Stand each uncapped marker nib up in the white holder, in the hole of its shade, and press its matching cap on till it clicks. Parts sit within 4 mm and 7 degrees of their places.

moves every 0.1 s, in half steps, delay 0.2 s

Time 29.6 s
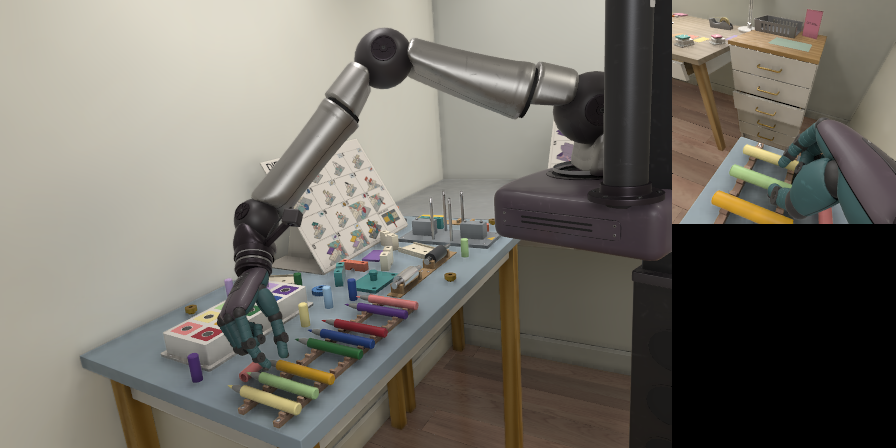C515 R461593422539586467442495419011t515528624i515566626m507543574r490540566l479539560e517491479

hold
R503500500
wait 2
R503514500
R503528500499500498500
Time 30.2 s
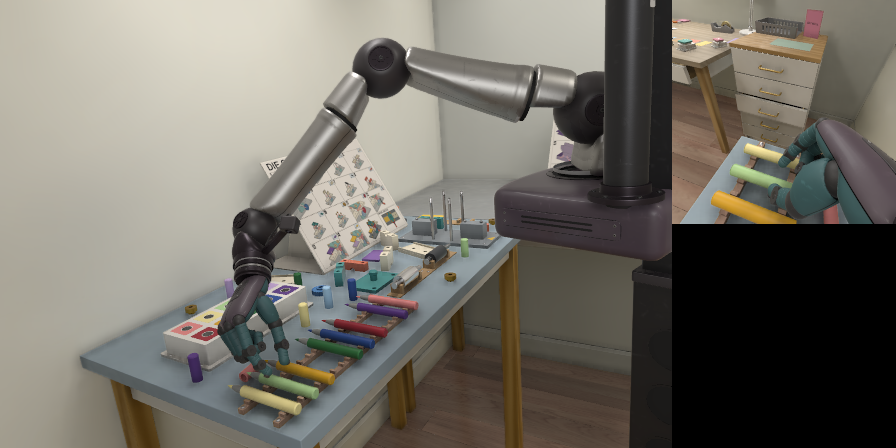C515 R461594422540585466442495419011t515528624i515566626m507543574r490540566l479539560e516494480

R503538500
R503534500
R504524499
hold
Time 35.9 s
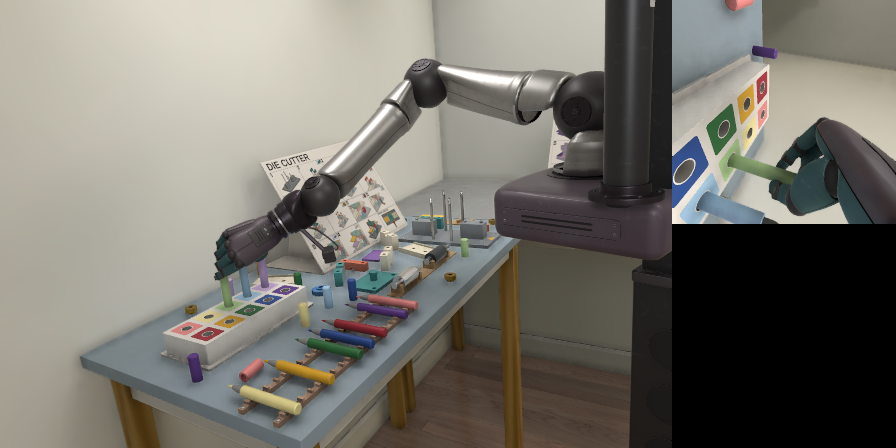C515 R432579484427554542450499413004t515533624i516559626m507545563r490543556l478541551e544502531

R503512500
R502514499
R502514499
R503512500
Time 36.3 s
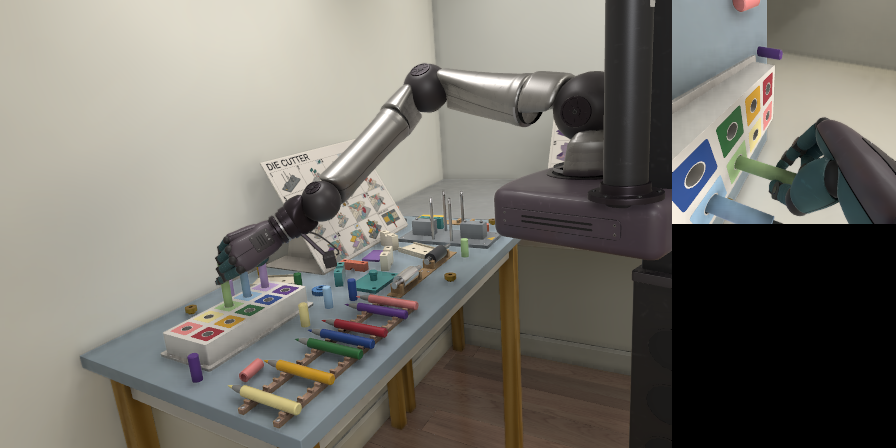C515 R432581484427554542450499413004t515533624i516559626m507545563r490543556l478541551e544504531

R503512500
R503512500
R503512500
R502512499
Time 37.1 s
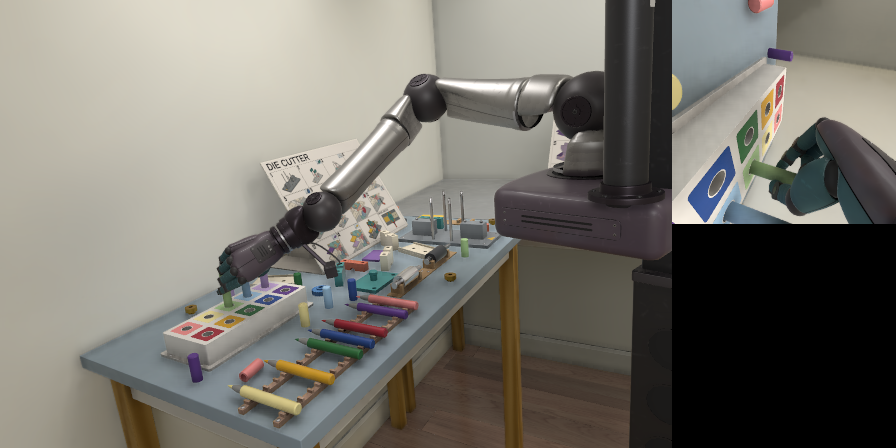C515 R432586484427554542450499413004t515533624i516559626m507545563r490543556l478541551e544510532

hold
hold
R503496500t500508498i501492498
Rt500502499i500498499
R504494499t500499500i500501500
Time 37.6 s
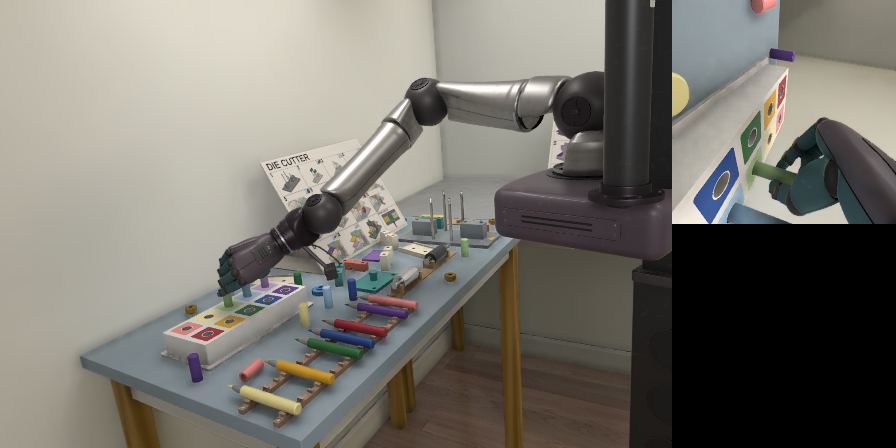C515 R432587484427554542450499413004t515533624i516559626m507545563r490543556l478541551e544512532

R506494498t500497500i499503500
R520490490t500495500i499506500m500500501
R536486479499500498500t500493500i499508499m500501503r500499502l501498503
R552482460494500492500t501497500i500505499m500500505r500498506l500498505
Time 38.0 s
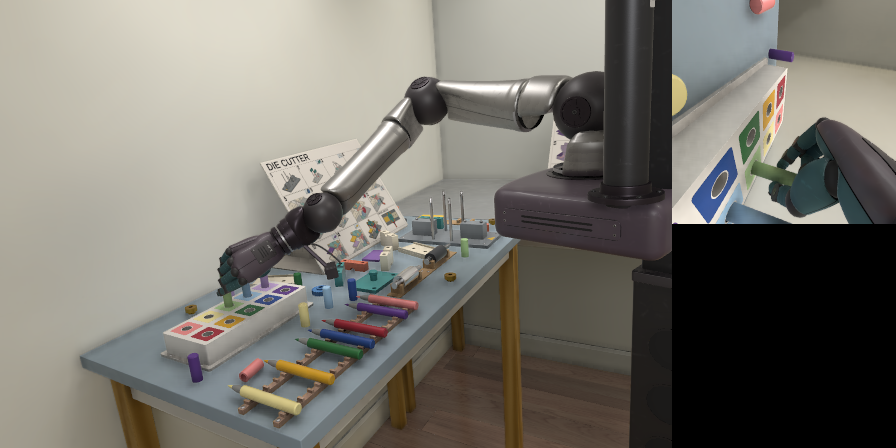C515 R432587484427554542450499413008t515530624i515561626m507545563r490543556l478541551e544511532

R557482442488500484500m500497506r500498505l500499504
R546486430481500474500t500502500m499498506r500497504l500499502
R530494429477500465500i500499500m499500504r500498503l500500502
R520498429474500460500m499501504r500499503
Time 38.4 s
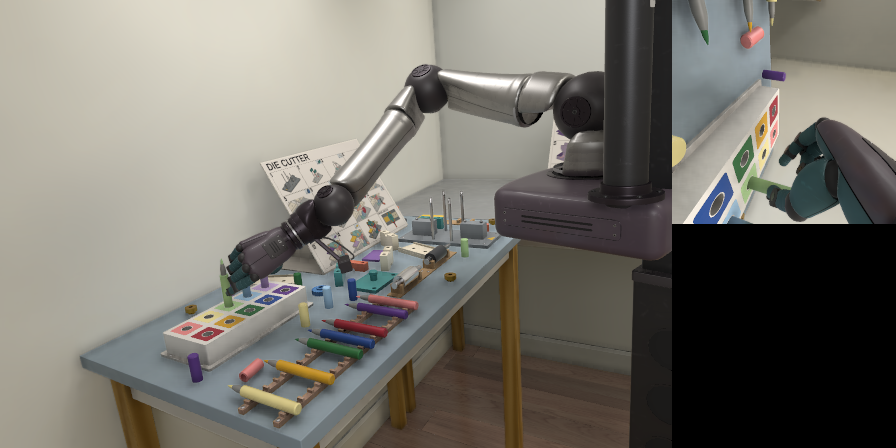C515 R440584477430560539450498413014t515526624i515567625m507543569r490541561l478540555e545505532

R516500430474502460500m500500502
R516498430474502460500m500500502l501500502
R516498430474502460500r500501502
R514498431474502460500m500500501
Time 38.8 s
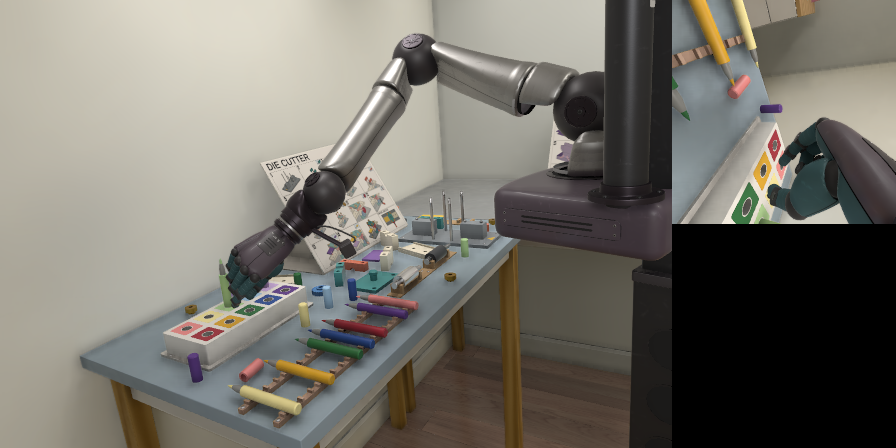C515 R444585464446579529449497414013t515527624i515567625m506543573r490539564l478539557e538490520

R513500429474502460500l500500501
R513500429474500460500l500500501
R513498429474500460500e469466372
R514500431474500460500e471484388
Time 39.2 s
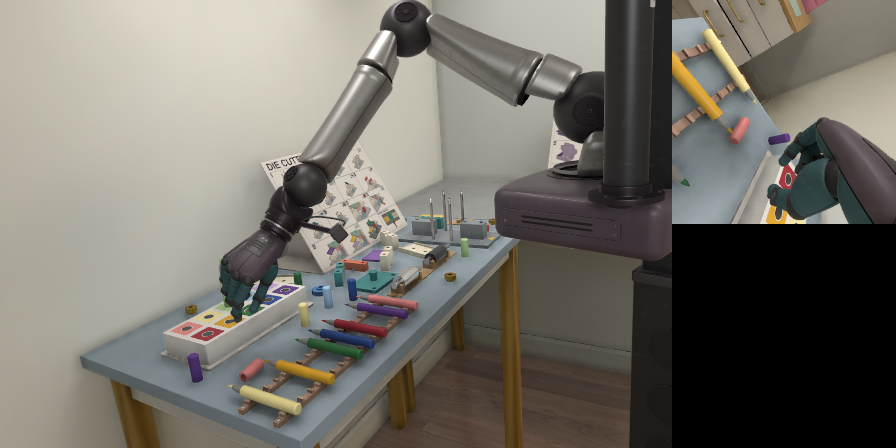C515 R447586451467593515447495415013t515527624i515567625m506543574r490540566l479539559e532477501

R514500431474502460500
R514504431474502460500
R514506431474502460500
R514506431474500460500
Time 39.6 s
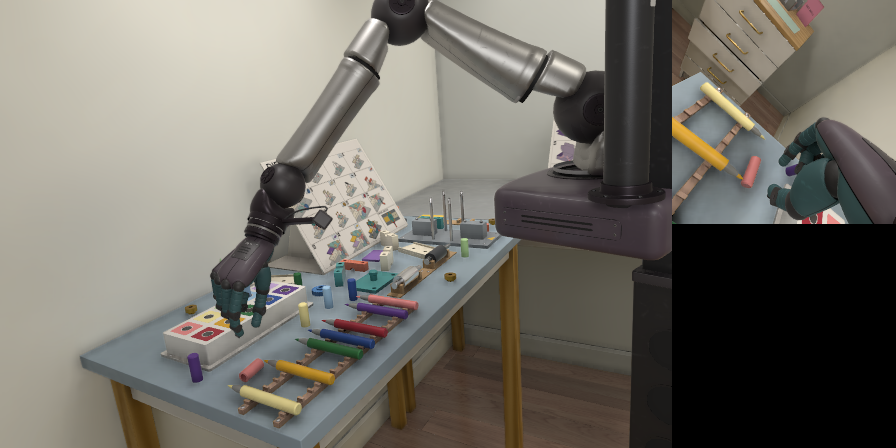C515 R449587439490599500446494416013t515527624i515567625m506543574r490540566l479539559e526473482

R514506431474500460500
R514508431474500460500
R515508432474500460500
R513512439475500461500
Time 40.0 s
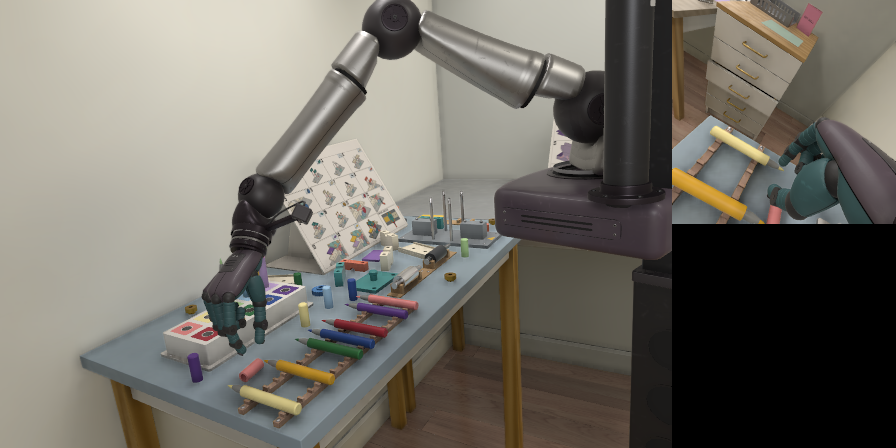C515 R452588426513598484444494417013t515527624i515567625m506543574r490540566l479539559e522478474

R512518445477500465500
R508528463482502471500
R505534479486502481500
R504526492492502489500
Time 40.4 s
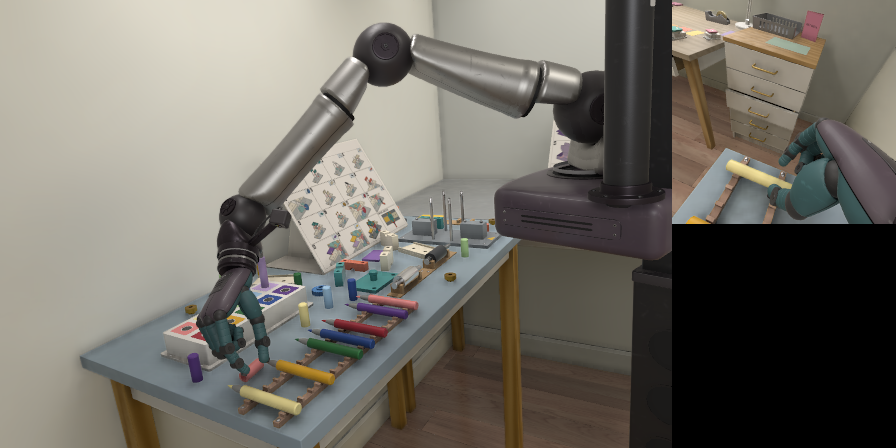C515 R454590415534589470443495418013t515527624i515567625m506543574r490540566l479539559e517489470

hold
hold
hold
hold
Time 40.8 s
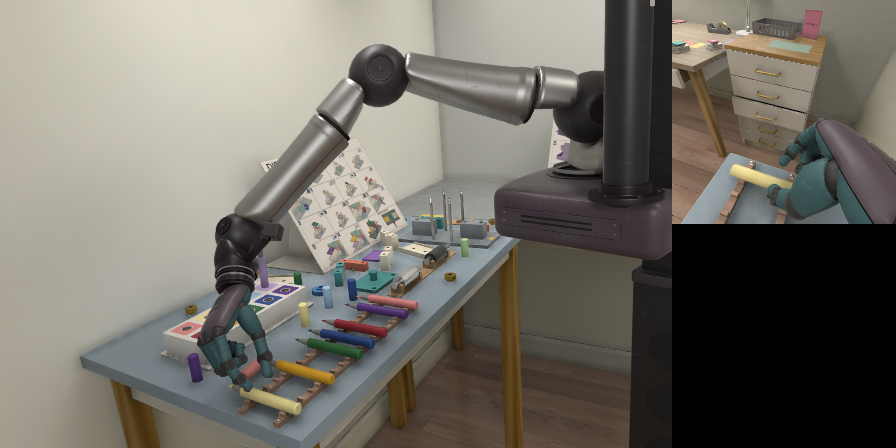C515 R455594414540585466442495419013t515527624i515567625m506543574r490540566l479539559e514497470

R503514500
R503528500
R503538500
R503536500
R504524499
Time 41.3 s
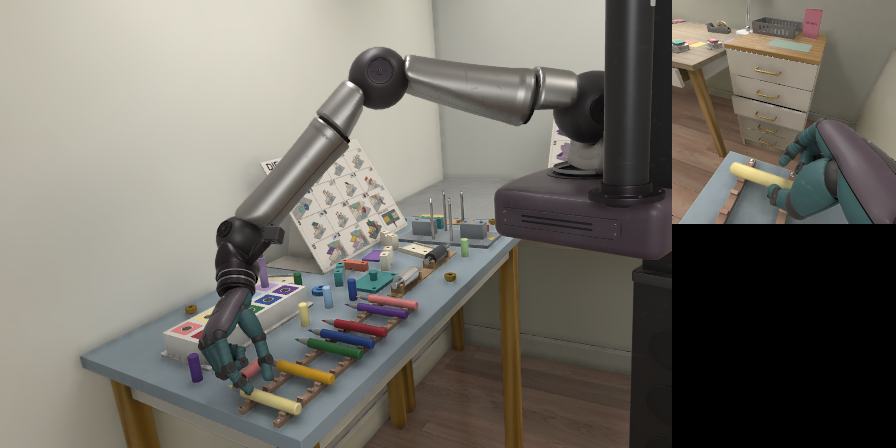C515 R455597414540585466442495419013t515527624i515567625m506543574r490540566l479539559e514498470

hold
hold
hold
Rt500505500i500496500
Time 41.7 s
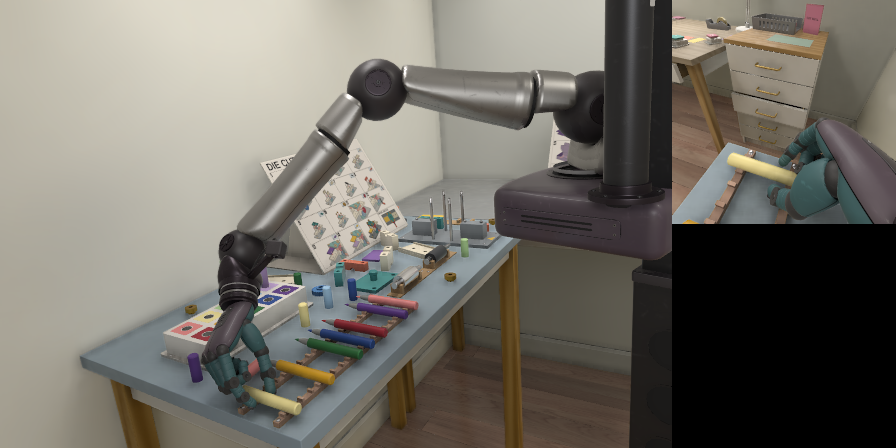C515 R455601414540585465442495419013t515527624i515567625m506543574r490540566l479539559e513502470

hold
Ri500496500
Rt500504500i500496500
Rt500504500i500496500
Rt500504500i500496500
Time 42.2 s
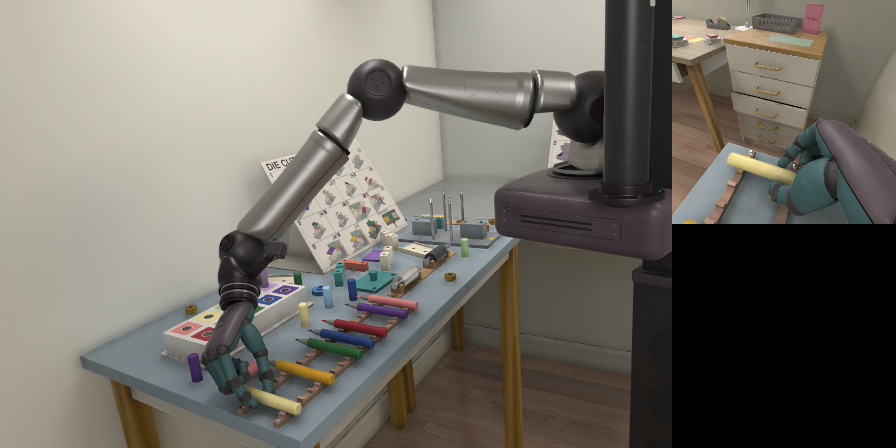C515 R455602414540585465442495419007t515532624i515563625m506543574r490540566l479539559e513502470

Rt500502499i500497499
Rt501507498i501493498m500500498r500500498l500500498
Rt501511496i502489496m500500497r500500497
Rm500500497l501500497
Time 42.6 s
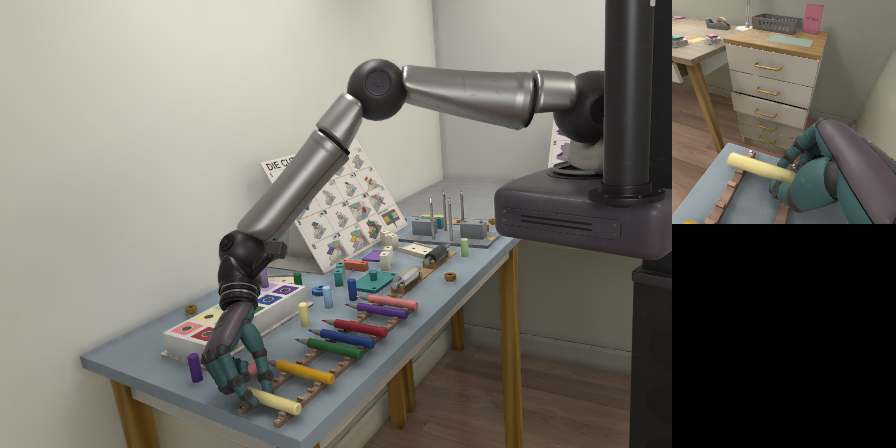C515 R455601414540585465442495419004t515533625i515562626m506543574r490540566l479539559e513502470

R502496499t501512496i502489496m500500497r500500497
R503478500501500504500m500500497r500500497l501501498e504480492
R501456502504500509500m500500497l501500498
R498438511511498519500t501511497m500500497r500500497l500500498
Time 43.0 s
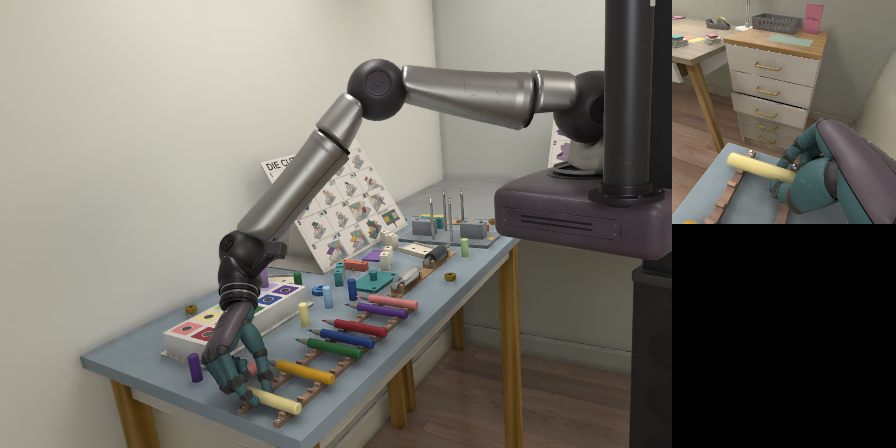C515 R455601414540585465441495419003t515534624i516560625m506543571r490540563l479539557e513502470

R495432523519498526500
R488442541523498532500m500500497r500501497l500500498
R484456553526500536500
R480468561525500539500i501490497m500500497l500501498
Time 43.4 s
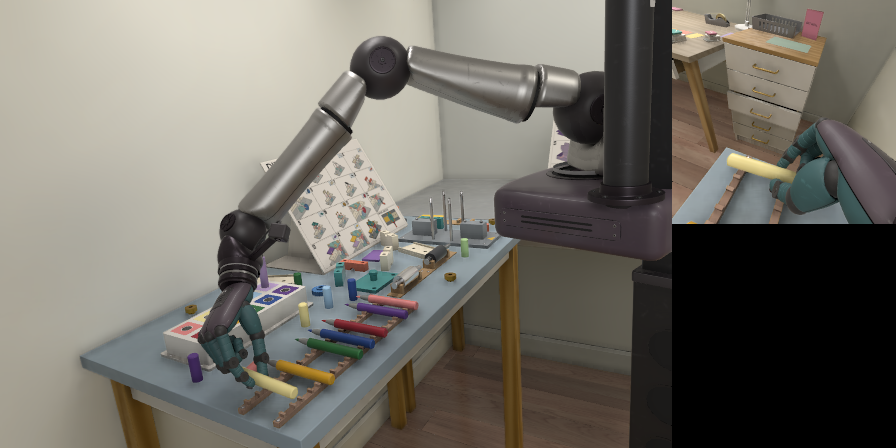C515 R454593415533590470443494418003t515534624i516560625m506544567r490540560l479540554e515492469

R478472562525498539500m500501498r499501498
R478472562526498540500
R479474560526498540500
R480474561526498540500i502489497m500501499r500502499l500501499
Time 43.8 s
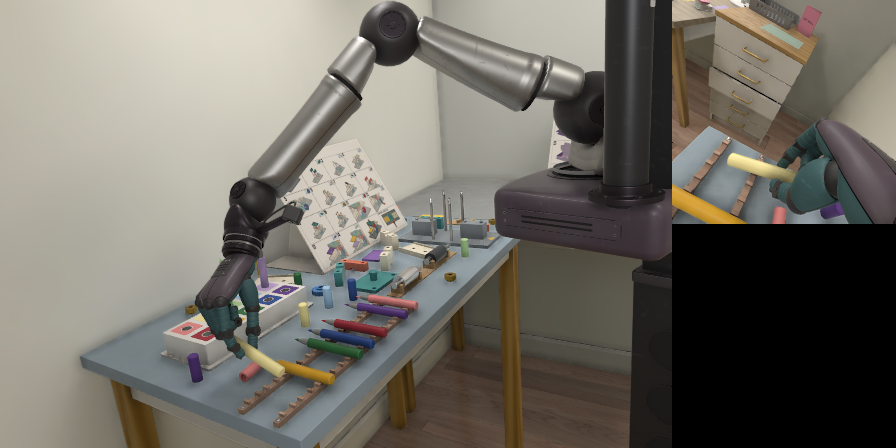C515 R450587425512598485444494417003t515534624i516560625m506544564r490541557l479540552e521480472

R478476562525500539500
R478476562525500539500
R478476562525500539500
R478476562528498539500
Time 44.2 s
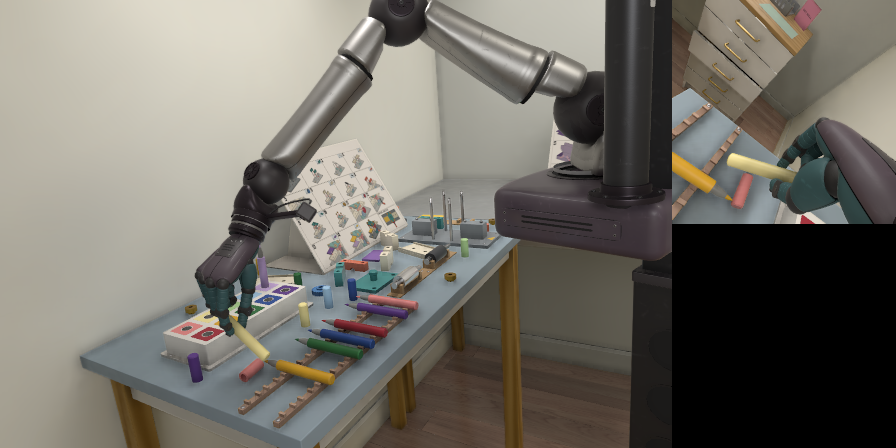C515 R445583437489599500446494416004t515534624i516561625m506545563r490543556l478541551e525473477

R480478561528498539500
R480478561526498540500
R478480562525500539500
R477478564525500539500
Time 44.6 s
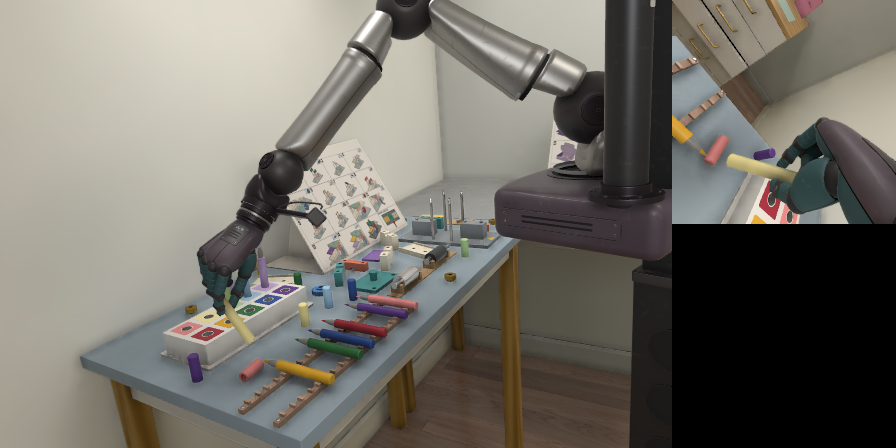C515 R440579448467593516448496415004t515534624i516561625m506545563r490543556l478542551e529470486

R477478561525500539500e522562610
R477478561526498540500e524574609
R476480562526498540500
R470488558524498537500
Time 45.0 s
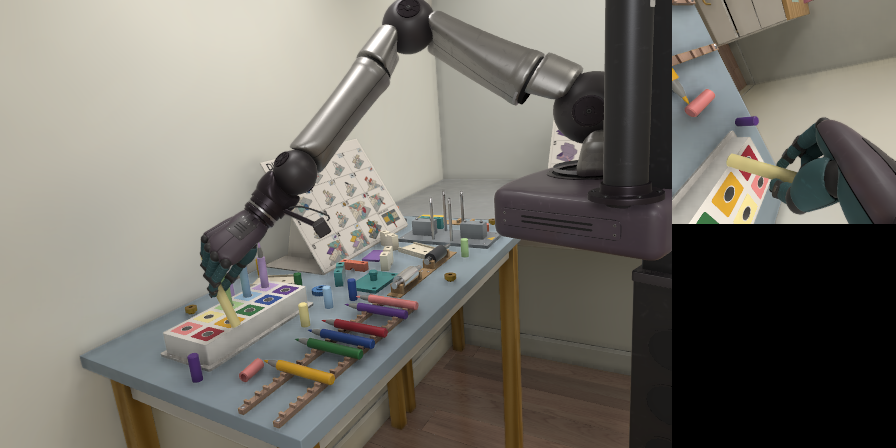C515 R435576459448580529449498414004t515534624i516560625m506545563r490543556l478542551e533477504

R466498552520500535500
R465508540515500528500
R468512528512500521500
R481510514509500513500
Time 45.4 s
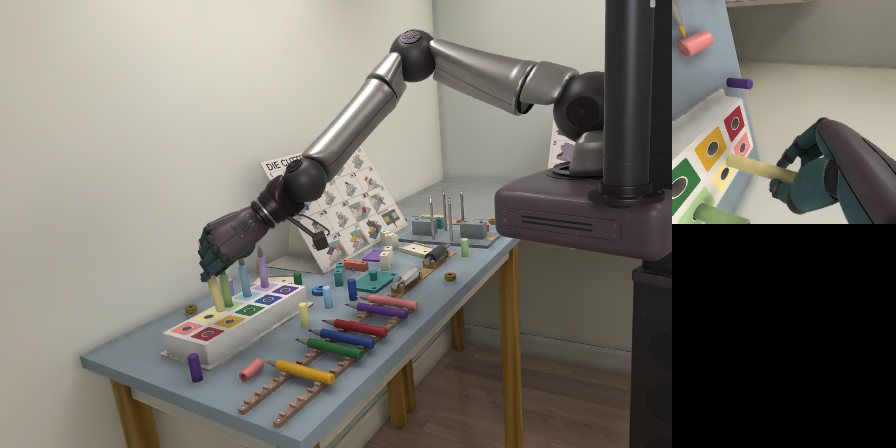C515 R430573470432562539450499413004t515534624i516560625m506545563r490543556l478542551e537490519

R492504506505500506500
hold
hold
hold
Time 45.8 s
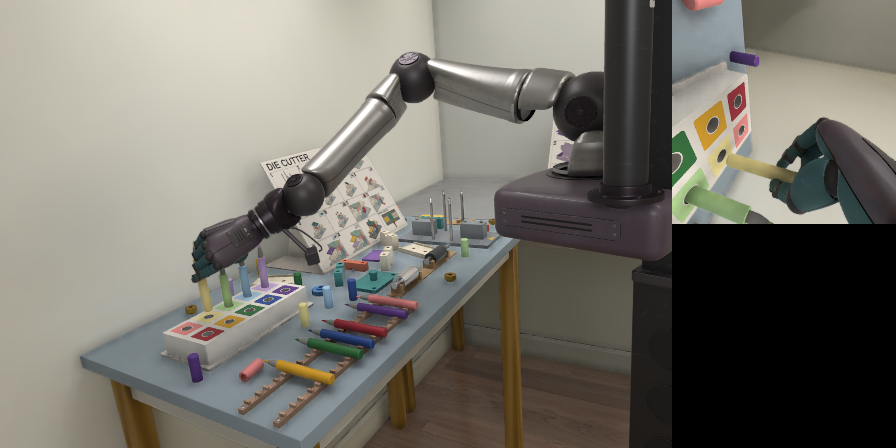C515 R425575473426553542450500413004t515534624i516560625m506545563r490543556l478542551e536499522

hold
R503502500498500501500
R503506500496500501500
R504510502494500502500
R503510500
